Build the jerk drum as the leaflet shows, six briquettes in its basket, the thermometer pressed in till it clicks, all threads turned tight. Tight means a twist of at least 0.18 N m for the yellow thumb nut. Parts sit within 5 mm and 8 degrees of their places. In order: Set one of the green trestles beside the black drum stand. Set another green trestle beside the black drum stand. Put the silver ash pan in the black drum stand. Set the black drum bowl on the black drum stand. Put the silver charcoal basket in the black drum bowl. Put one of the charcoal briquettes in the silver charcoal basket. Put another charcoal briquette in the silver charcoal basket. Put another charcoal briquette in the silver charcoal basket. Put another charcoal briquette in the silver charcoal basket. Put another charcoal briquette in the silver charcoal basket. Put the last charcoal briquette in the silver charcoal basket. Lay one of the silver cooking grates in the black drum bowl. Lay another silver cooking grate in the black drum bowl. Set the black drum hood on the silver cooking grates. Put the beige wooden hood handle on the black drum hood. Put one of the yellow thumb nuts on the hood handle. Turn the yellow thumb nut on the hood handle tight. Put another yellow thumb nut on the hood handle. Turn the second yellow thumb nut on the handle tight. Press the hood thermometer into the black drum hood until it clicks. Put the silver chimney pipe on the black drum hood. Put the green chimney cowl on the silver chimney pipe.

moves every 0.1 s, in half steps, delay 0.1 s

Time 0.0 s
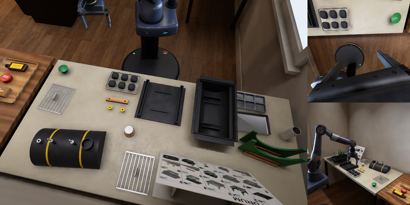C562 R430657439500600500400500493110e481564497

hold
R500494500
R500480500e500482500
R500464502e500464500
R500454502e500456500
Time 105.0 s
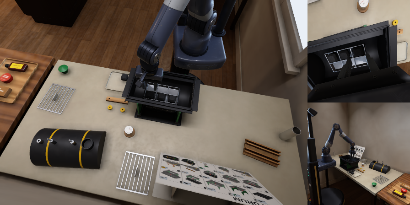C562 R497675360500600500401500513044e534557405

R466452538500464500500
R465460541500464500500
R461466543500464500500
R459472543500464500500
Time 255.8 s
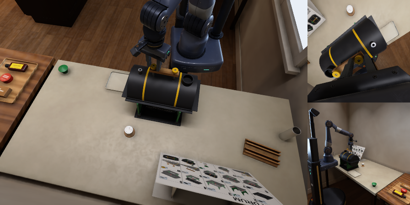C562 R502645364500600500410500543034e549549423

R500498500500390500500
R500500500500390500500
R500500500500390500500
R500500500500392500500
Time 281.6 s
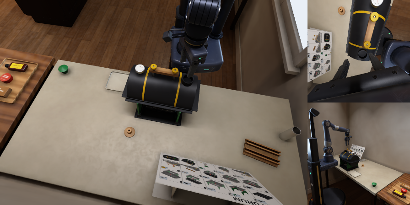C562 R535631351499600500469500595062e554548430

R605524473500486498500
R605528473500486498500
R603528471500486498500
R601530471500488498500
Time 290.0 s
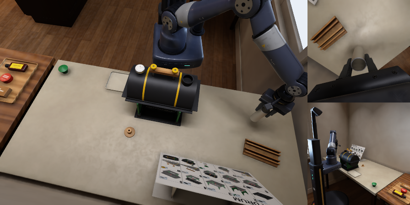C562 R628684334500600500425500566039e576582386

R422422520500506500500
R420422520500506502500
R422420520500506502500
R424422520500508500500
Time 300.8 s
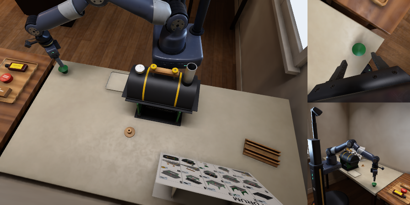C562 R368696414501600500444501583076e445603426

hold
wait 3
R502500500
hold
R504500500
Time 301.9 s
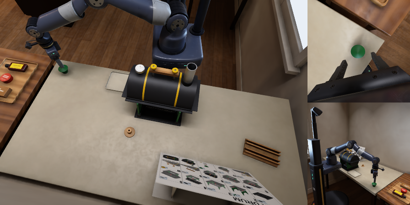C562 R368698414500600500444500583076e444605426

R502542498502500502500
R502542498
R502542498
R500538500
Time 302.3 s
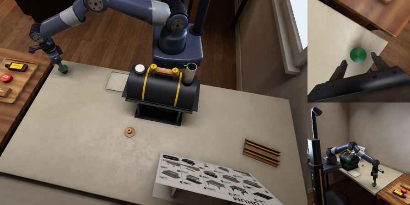C562 R367706414500600501444499583076e442609425

R500522500
R502508500
R502502500
hold
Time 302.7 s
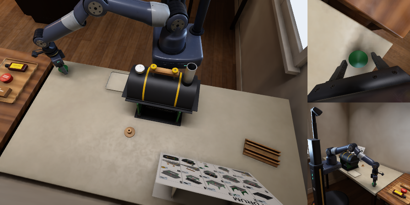C562 R367712414500600501444499583076e441613425

hold
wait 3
R502496502
hold
hold
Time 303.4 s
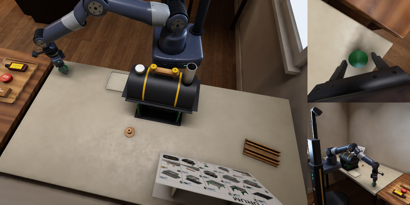C562 R367712414500600501444499583076e441613425

hold
R502498500500500500460
R500498500500500500460
R500498500500500500460
R502500500500500500460
R502500500500500500460
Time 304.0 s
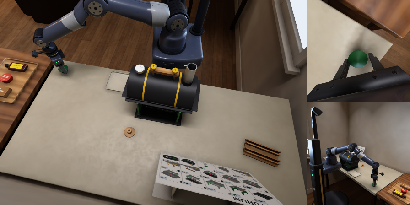C562 R367712414500600501444499583056e441613425

R502500500500500500490
R504486500500500500490
R510460497498500500490
R523434491
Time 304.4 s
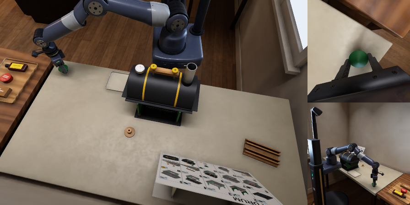C562 R367711414500600501444499583054e441612425

R546420484
R564418476
R573422473
R579426472
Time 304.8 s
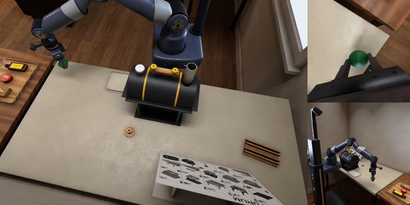C562 R376695410499600500444500583054e449595424

R583430472
R585434471
R587436469
R587436469
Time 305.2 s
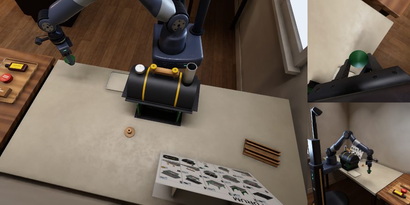C562 R394680404499600500444500583054e464576422

R587436469
R587440471
R589440469
R589440469
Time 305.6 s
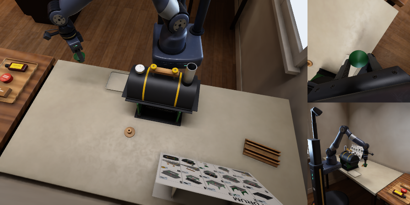C562 R413666398499600500444500583054e481563421

R589440469
R589440471
R589440471
R589442469
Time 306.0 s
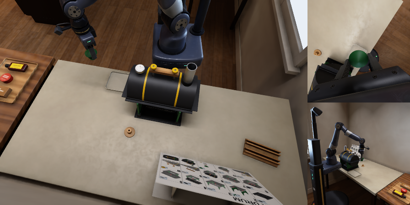C562 R432653391499600500444499583054e499554424

R589442469
R587442471
R587442471
R589442471
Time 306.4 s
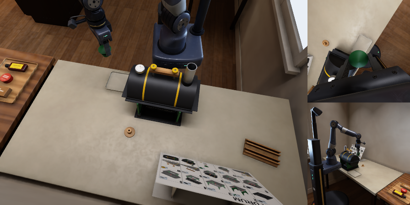C562 R452641384499600500444499583054e516549429

R589442471
R591444469
R589446469
R591446471
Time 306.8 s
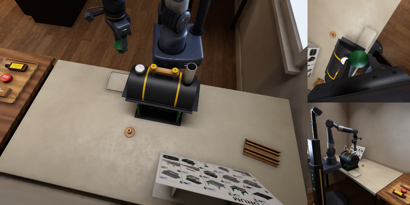C562 R472628378499600500444499583054e528548438

R591446471500502498500
R593448468
R593452468
R595454468
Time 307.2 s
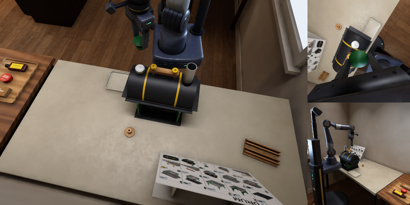C562 R492617372499600500445499584054e532549445

R599458468
R601468467
R602478465
R601496465
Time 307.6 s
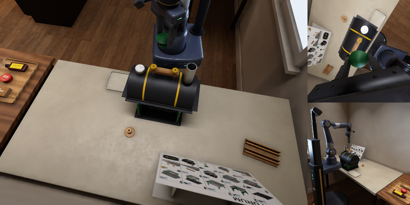C562 R517608364499600500445499584054e529549447

R599516468
R587534471
R564546478
R537542487
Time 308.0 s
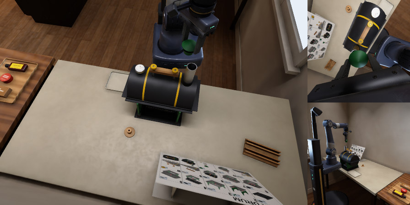C562 R535611359499600500445499584054e527548443

R515526494
R502510498
hold
hold
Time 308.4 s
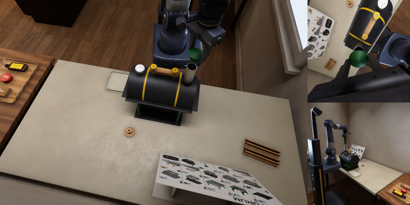C562 R540618357500600500445500584054e527548440

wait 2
R498500500
R496500499
hold
R498500500
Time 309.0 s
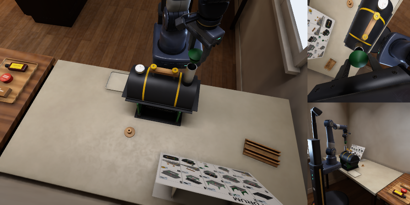C562 R539618357500600500445500584054e527548440

hold
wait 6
R498518502
R498536502
R498538500
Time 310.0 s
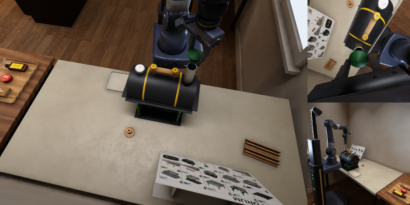C562 R539619357500600500445500584054e527548440

R500532500
R500526502
R498520502
R498516500
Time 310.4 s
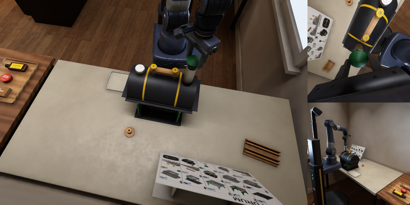C562 R539627357500600500445500584054e527548438

R498516500
R498514500
R498510500
hold
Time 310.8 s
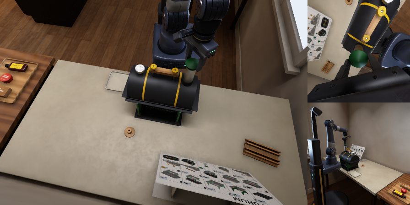C562 R539631357500600500445500584054e528548437

hold
R498500500
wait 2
R500500500
hold
R498500500
hold
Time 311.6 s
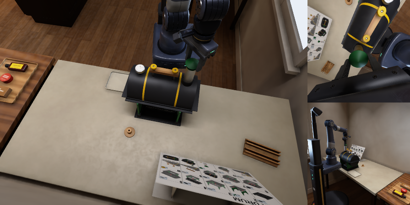C562 R539631357500600500445500584054e528548437

hold
R498500500500500500514
hold
hold
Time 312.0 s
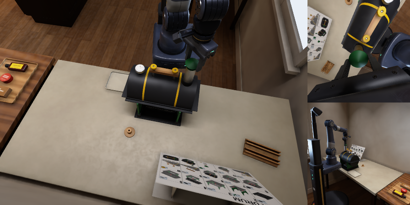C562 R539631357500600500445500584059e528548437

hold
R500494500
R500474500
R501452506
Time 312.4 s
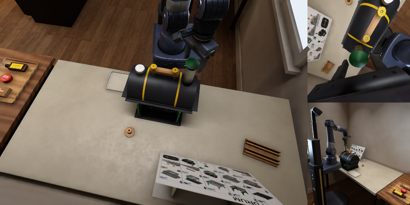C562 R539630357500600500445500584068e528548437

R499434524
R494428547
R489448574
R487472592
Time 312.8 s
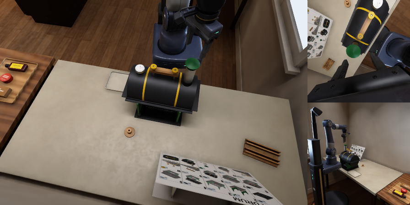C562 R538616364500600500445500584068e526549445

R488486586
R492490565
R495494537
R498498516
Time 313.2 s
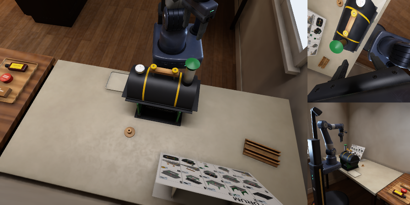C562 R536613381500600500445500584068e524552463

hold
hold
hold
hold
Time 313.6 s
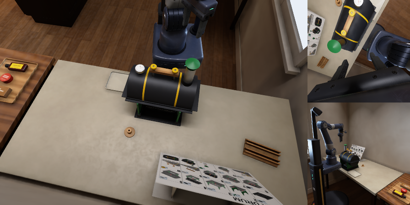C562 R536612382500600500445500584068e523553465

hold
hold
hold
hold
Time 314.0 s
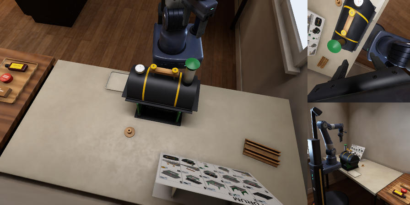C562 R536612382500600500445500584068e523553465

hold
hold
hold
hold
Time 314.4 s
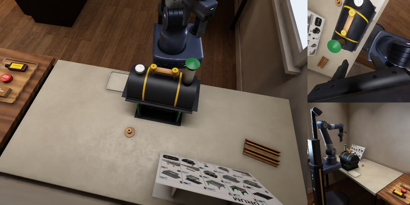C562 R536612382500600500445500584068e523553465

done
